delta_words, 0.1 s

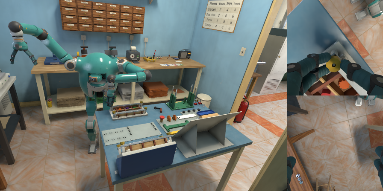R -817 397 1155, 0 100 0, 99 0 17, 126, tips 0 -75 146, 12 74 147, -12 74 147. L -211 729 1225, -1 100 0, 34 1 94, 14, tips 0 16 145, 12 -15 146, -12 -16 146. Base. Camera 805, 4 45 89, 100 -9 0

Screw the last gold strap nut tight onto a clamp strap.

R right 0 L right 1 near 1 cw 28 close 14t500499499i500501500m500501500 B500500500
